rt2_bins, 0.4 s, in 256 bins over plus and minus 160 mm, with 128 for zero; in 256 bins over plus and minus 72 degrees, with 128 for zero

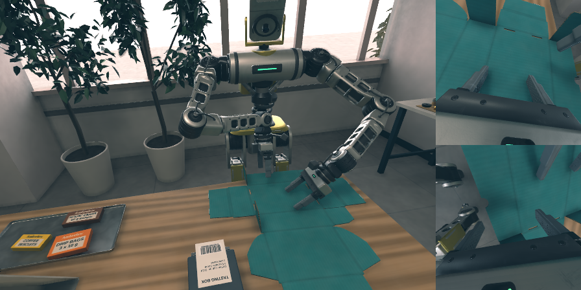R 262 -31 47, 28 1 -96, 96 3 28, 110. L 406 43 18, 1 -74 -67, -100 -1 0, 82. Base. Camera 1007 -224 584, -88 1 -48, 4 100 -6

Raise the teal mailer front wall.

0 141 130 115 128 123 128 0 128 128 128 128 128 128 64 128 128 128
